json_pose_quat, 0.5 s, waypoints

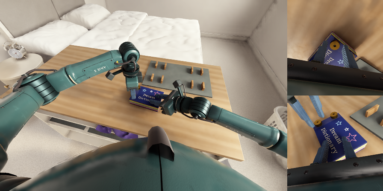R 459 -13 51, 50 72 -48, 82 -57 -1, 35. L 475 96 64, 0 0 -100, 97 23 0, 38. Base. Head 6 50. Camera 106 8 494, 64 6 -77, 10 -100 0
{"right": {"position": [0.459, -0.013, 0.051], "rotation": [0.239, -0.762, -0.397, -0.452], "gripper": 0.035}, "left": {"position": [0.475, 0.096, 0.064], "rotation": [0.002, -0.619, -0.785, -0.001], "gripper": 0.038}, "base": [0.000, 0.000, 0.000], "head": [0.099, 0.874]}

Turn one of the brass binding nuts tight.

{"right": {"position": [0.459, -0.013, 0.048], "rotation": [0.239, -0.765, -0.396, -0.448]}, "left": {"position": [0.475, 0.096, 0.052], "rotation": [0.002, -0.620, -0.784, -0.001]}, "head": [0.090, 0.873]}
